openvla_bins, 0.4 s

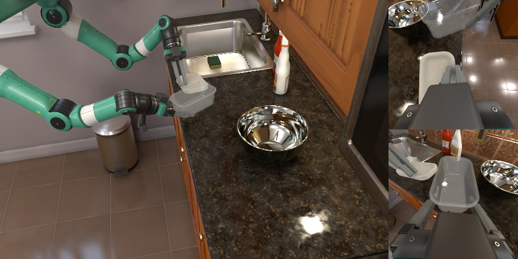R -36 -74 1315, 70 4 72, 62 48 -63, 77. L -45 -182 1465, 25 96 -10, -95 23 -19, 11. Base. Camera 1864, -6 -76 -65

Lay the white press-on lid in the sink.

128 128 128 128 128 128 214 128 128 128 128 128 128 0 107 215 96
